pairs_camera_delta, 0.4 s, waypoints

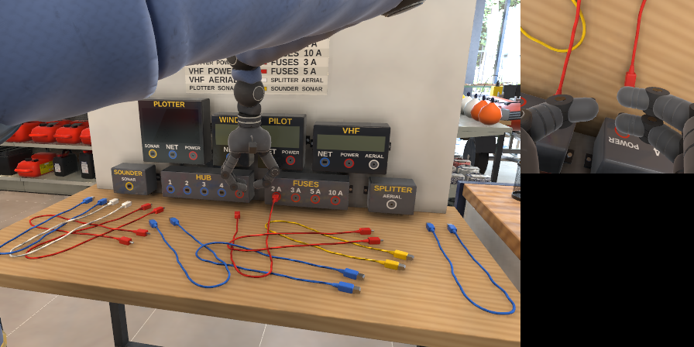R -28 40 1038, 0 92 38, -100 2 -6, 17, tips 0 -21 159, 15 19 160, -15 20 160. Base. Camera 413, 0 -96 -28

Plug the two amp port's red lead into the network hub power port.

position x=-34 y=+19 z=-7 rotation rx=-0.8 ry=-5.3 rz=-1.5 grip=-1 thumb thumb_x=+0 thumb_y=+0 thumb_z=+0 index index_x=+0 index_y=+1 index_z=+0 middle middle_x=+0 middle_y=+0 middle_z=+0 | base forward=+0 left=+0 turn_left=+0.0
